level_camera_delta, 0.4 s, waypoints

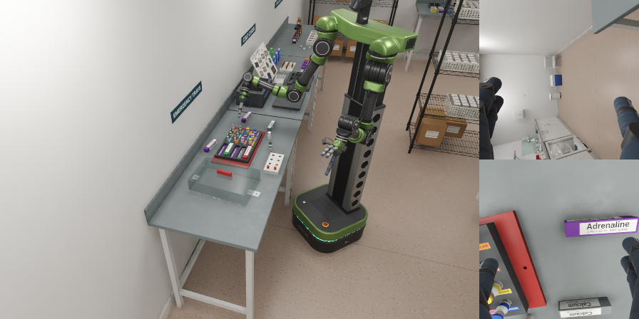R 7 1253 2205, -2 100 0, 42 1 91, 126, tips 0 -81 142, 12 79 144, -12 80 143. L 398 1046 1316, -58 33 -74, 22 94 24, 126, tips 0 75 145, 12 -74 147, -12 -74 147. Base. Camera 1364, -1 61 79, 100 2 0

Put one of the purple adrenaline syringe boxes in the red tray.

R521533573500502498500t500500500i500500500m500500500 L500500500500500500500 B500500500
